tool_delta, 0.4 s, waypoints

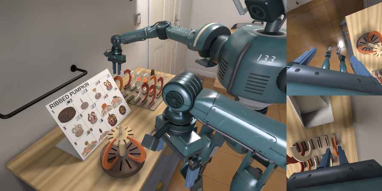R -179 537 1113, -7 99 -14, -88 1 47, 24. L 72 393 298, 0 100 0, -49 0 87, 110. Base. Camera 719, 0 54 84, 100 1 0

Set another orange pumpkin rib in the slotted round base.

R493500540499499500500 B500500500
